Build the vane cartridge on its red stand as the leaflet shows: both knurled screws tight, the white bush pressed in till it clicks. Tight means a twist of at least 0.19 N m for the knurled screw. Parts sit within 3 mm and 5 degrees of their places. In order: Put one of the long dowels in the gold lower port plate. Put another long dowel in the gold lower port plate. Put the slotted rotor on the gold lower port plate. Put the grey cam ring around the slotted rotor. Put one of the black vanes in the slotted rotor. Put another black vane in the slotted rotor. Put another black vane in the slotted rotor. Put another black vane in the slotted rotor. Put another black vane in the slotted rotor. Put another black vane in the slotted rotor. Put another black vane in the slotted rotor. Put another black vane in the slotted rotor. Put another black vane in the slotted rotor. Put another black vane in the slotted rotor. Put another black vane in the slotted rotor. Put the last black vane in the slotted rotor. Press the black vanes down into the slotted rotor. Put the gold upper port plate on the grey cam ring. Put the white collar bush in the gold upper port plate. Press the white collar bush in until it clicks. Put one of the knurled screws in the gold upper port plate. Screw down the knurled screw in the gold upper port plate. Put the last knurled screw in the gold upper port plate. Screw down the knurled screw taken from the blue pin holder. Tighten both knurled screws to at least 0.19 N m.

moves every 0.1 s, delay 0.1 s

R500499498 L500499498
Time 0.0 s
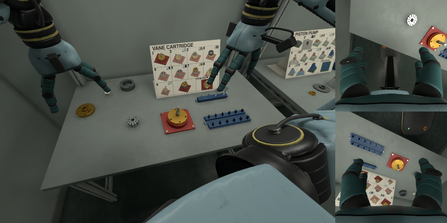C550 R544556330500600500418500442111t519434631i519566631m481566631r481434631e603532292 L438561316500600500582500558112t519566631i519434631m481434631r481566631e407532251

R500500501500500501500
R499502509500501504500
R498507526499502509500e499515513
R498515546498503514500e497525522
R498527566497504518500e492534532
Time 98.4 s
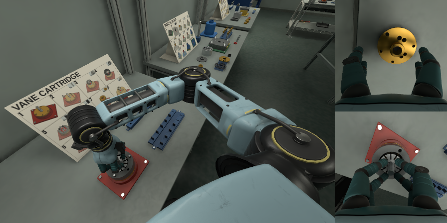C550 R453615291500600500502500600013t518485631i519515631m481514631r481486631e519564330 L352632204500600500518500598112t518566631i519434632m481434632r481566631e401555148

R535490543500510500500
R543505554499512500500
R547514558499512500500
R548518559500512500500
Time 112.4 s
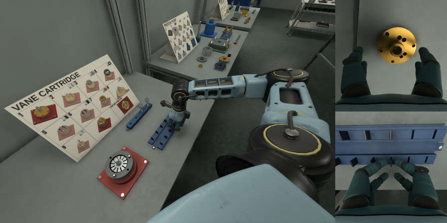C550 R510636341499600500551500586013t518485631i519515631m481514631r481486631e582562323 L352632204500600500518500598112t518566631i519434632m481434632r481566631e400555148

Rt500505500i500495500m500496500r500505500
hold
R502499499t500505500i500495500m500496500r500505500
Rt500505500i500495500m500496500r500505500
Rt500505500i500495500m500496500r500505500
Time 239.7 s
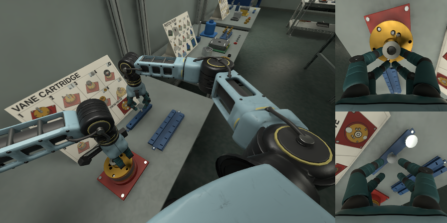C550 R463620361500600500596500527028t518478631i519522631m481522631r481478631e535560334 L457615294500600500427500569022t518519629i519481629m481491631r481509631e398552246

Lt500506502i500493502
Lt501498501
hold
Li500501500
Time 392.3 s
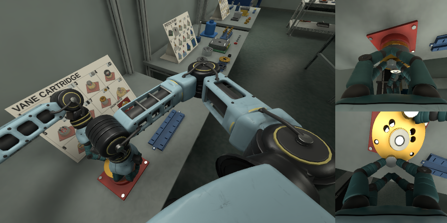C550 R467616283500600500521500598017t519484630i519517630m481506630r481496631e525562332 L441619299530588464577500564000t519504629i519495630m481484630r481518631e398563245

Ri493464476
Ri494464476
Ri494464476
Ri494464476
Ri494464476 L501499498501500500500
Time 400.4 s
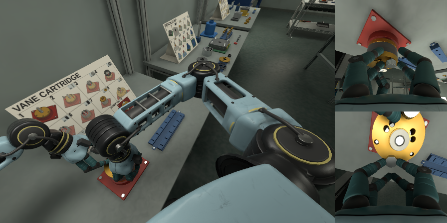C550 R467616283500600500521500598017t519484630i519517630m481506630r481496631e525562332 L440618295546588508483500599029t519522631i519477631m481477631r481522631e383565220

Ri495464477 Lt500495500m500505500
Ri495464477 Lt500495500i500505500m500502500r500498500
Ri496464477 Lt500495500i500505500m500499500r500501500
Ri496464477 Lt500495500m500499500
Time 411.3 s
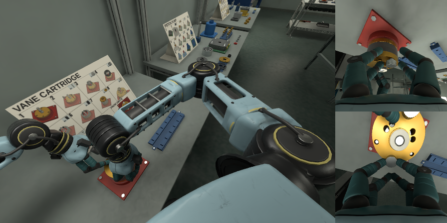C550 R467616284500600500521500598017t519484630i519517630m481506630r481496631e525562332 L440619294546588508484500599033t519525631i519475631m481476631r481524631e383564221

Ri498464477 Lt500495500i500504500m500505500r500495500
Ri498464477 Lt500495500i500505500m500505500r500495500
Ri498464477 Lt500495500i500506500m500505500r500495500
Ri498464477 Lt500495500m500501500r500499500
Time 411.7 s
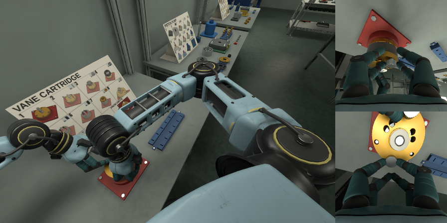C550 R467616283500600500521500598017t519484630i519517630m481506630r481496631e525562332 L440619294546588508484500599022t519518631i519480631m481481631r481519631e383564221

Ri498464477 Lt500495500i500505500
Ri498464477 Lt500495500i500505500r500500499
Ri498464477 Lt500495500i500505500
Ri498464477 Lt500495500i500505500
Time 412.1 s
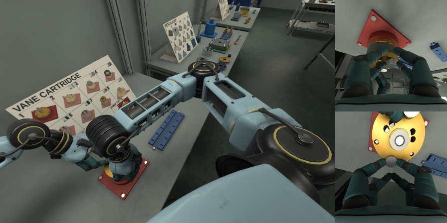C550 R467616284500600500521500598017t519484630i519517630m481506630r481496631e525562332 L440619294546588508484500599010t519512631i519486631m481481632r481520631e383564221

Ri498464477 Lt500495500i500505500
Ri498464477 Lt500495500i500505500
Ri498464477 Lt500496500i500505500
Ri498464477 Lt500498499i500503498m500505498r500496499
Ri498464477 Lt500492495i500514492m500517494r500484495
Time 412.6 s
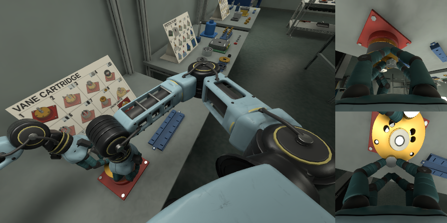C550 R467616284500600500521500598017t519484630i519517630m481506630r481496631e525562332 L440619294546588508484500599000t519506631i519492631m481481631r481519631e383564221

Ri498464477 Lt500483490i500526483m500530486r500471487
Ri498464477 Lt500477485i500534475m500538477r500463478
Ri498464477
Ri498464477 L500499500500499500500t500479486
Ri498464477
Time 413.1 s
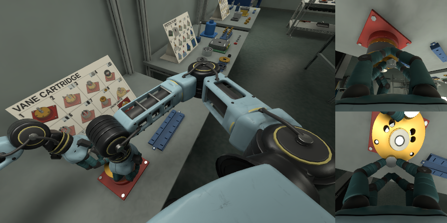C550 R467616284500600500521500598017t519484630i519517630m481506630r481496631e525562332 L440619294546588508484500599000t519504629i519494630m481483631r481517631e383564221

Ri498464477
Ri498464477 L500499500500500500500
Ri498464477
Ri498464477
Ri498464477
Ri498464477
Ri498464477
Ri498464477 L500499500500503500500
Ri498464477 L500499502500510500500
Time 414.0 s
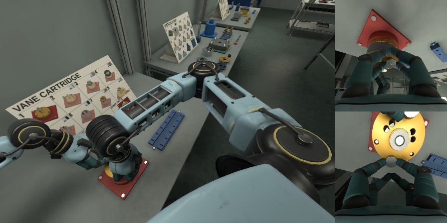C550 R467616284500600500521500598017t519484630i519517630m481506630r481496631e525562332 L440619295546588508484500599000t519504629i519494630m481483631r481517630e383564221

Ri498464477 L500499503500517500500
Ri498464477 L500499504500520500500
Rt500523489i498464477 L500499504500521500500
Ri498464477 L501499504500521500500r500465479
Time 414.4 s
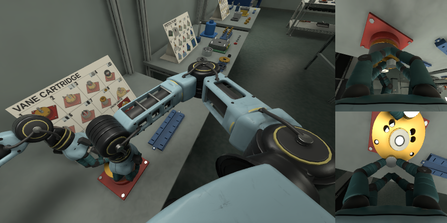C550 R467616284500600500521500598017t519484630i519517630m481506630r481496631e525562332 L440619295547588500499500600000t519504629i519494630m481483631r481517630e384564225

Ri498464477 L501499503500518500500
Ri498464477
Ri498464477 L500499501501505500500
Ri498464477
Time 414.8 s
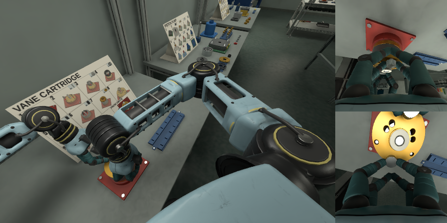C550 R467616284500600500521500598017t518484630i519517630m481506630r481496631e525562332 L440619296546588490520500598000t519504629i519494630m481483631r481517630e387564230

Ri498464477
Ri498464477
Ri498464477
Ri498464477
Ri498464477
Ri498464477
Ri498464477 L501499501500504500500
Ri498464477 L501499502500511500500
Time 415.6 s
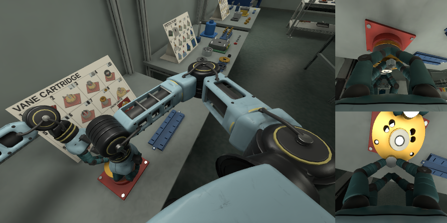C550 R467616284500600500521500598017t518484630i519517630m481506630r481496631e525562332 L440619296546588490522500598000t519504629i519494630m481483631r481517630e387564230

Ri498464477 L501499503500517500500
Ri498464477 L502499504500520500500
Ri498464477 L502499504500521500500
Ri498464477 L502499504500521500500
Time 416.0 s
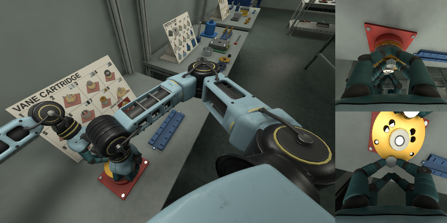C550 R467616284500600500521500598017t518484630i519517630m481506630r481496631e525562332 L440619297544588483537500593000t519504629i519494630m481483631r481517630e390564235

Ri498464477 L502499503500517500500
Ri498464477
Ri498464477
Ri498464477
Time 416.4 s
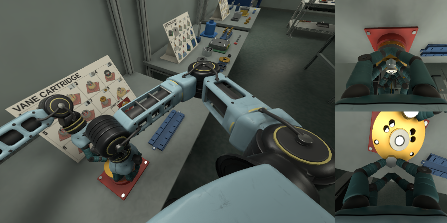C550 R467616284500600500521500598017t518484630i519517630m481506630r481496631e525562332 L440619298540588474555500583000t519504629i519494630m481483631r481517630e393564240

Ri498464477
Ri498464477
Ri498464477
Ri498464477
Ri498464477
Ri498464477 L501499500500501500500
Ri498464477 L501499501500506500500
Ri498464477 L502499502500513500500
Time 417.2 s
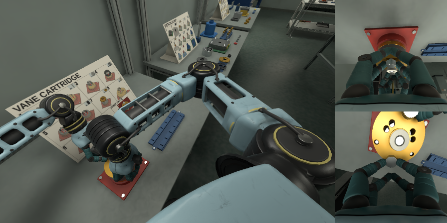C550 R467616284500600500521500598017t518484630i519517630m481506630r481496631e525562332 L441619298539588473556500583000t519504629i519494630m481483631r481517630e394564240

Ri498464477 L503499503500518500500
Ri498464477 L504499503501520500500
Ri498464477 L504499503501521500500
Ri498464477 L504499503501521500500
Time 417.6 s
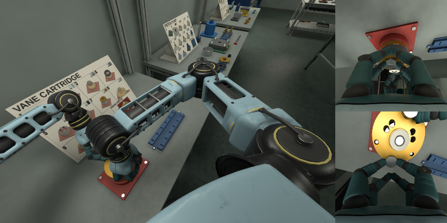C550 R467616284500600500521500598017t518484630i519517630m481506630r481496631e525562332 L441619299533588466572500570000t519504629i519494630m481483631r481517630e397564244

Ri498464477 L503499503500516500500
Ri498464477
Ri498464477
Ri498464477 L501499500
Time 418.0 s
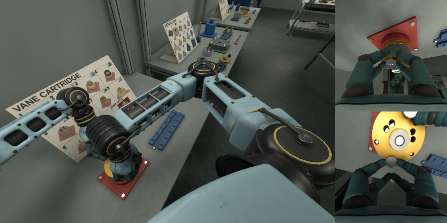C550 R467616284500600500521500598017t518484630i519517630m481506630r481496631e525562332 L442619299527588461583500556000t519504629i519494630m481483631r481517630e401563249

Ri498464477
Ri498464477
Ri498464477
Ri498464477
Ri498464477
Ri498464477 L501499500500501501500
Ri498464477 L502499501500506501500
Ri498464477 L503499502500511500500
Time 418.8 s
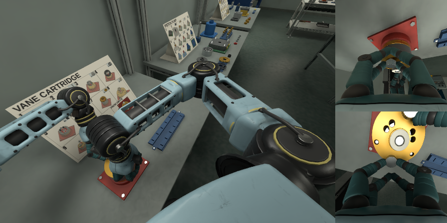C550 R467616284500600500521500598017t518484630i519517630m481506630r481496631e525562332 L442619299526588461583500556000t519504629i519494630m481483631r481517630e401563249

Ri498464477 L504499502500516500500
Ri498464477 L504499502500517500500
Ri498464477 L504499502501518500500
Ri498464477 L504499502501518500500
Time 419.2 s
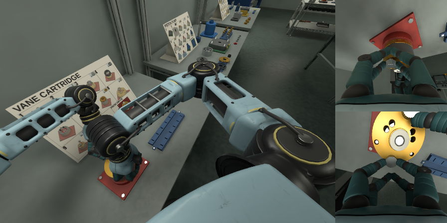C550 R467616284500600500521500598017t518484630i519517630m481506630r481496631e525562332 L442619300519588457592500540000t519504629i519494630m481483631r481517630e405563252

Ri498464477 L504499501500513500500
Ri498464477
Ri498464477
Ri498464477
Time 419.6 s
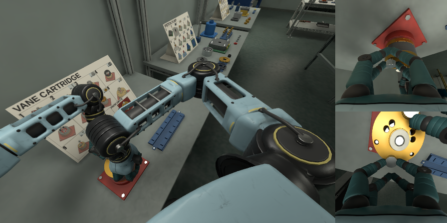C550 R467616284500600500521500598017t518484630i519517630m481506630r481496631e525562332 L443619300513588454596500527000t519504629i519494630m481483631r481517630e408562254

Ri498464477
Ri498464477
Ri498464477
Ri498464477
Ri498464477
Ri498464477 L501499499
Ri498464477
Ri498464477
Ri498464477
Ri498464477
Ri498464477
Ri498464477
Ri498464477
Ri498464477
Ri498464477 Lt500485490i500527481m500532482r500470483
Ri498464477 Lt500501498i500507494m500515493r500486494
Ri498464477 Lt500517502i500487501m500497500r500503500
Ri498464477 Lt500519502i500481502m500493500r500508501
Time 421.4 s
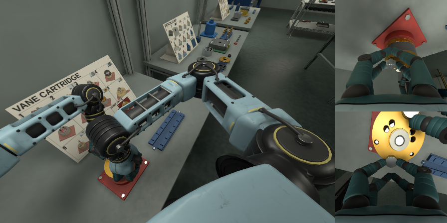C550 R467616283500600500521500598017t518484630i519517630m481506630r481496631e525562332 L443619299513588455596500527000t519506629i519495629m481482631r481517630e408562254

Ri498464477 Lt500516502m500493500r500509501
Ri498464477 Lm500494500
Ri498464477 L500500498m500498500r500503500
Ri498464477
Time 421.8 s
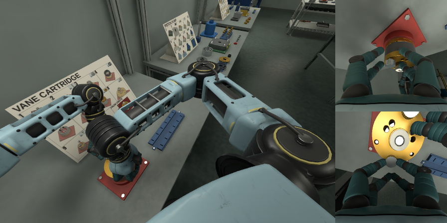C550 R467616283500600500521500598017t518484630i519517630m481506630r481496631e525562332 L443619300513588454596500527031t519524631i519477631m481475631r481525631e408562254

Ri498464477 Lr500499500
Ri497464477
Ri497464477
Ri497464477
Ri497464477
Ri497464477
Ri497464477
Ri497464477
Ri497464477
Ri497464477
Ri497464477
Ri497464477
Ri497464477 L499499499500496500500
Ri497464477 L497499499501481500500
Ri497464477 L494499497501465500500
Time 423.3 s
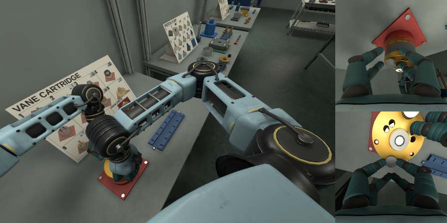C550 R467616283500600500521500598017t518484630i519517630m481506630r481496631e525562332 L443619299513588454596500527032t519524631i519476631m481475631r481524631e407562254

Ri497464477 L492499495500455500500
Ri497464477 L492499493500451500500
Ri497464477 L493499492500450499500
Ri497464477 L494499491500450499500
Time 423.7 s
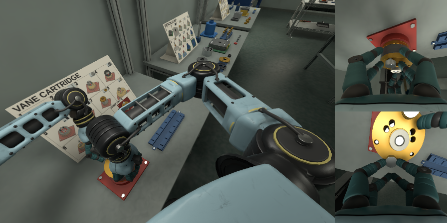C550 R467616283500600500521500598017t518484630i519517630m481506630r481496631e525562332 L441619299531589465574500567032t519524631i519476631m481475631r481524631e399564246

Ri497464477 L495499490500450499500
Ri497464477 L497499489499450499500
Ri497464477 L499499489499450499500
Ri497464477 L500499490500455499500
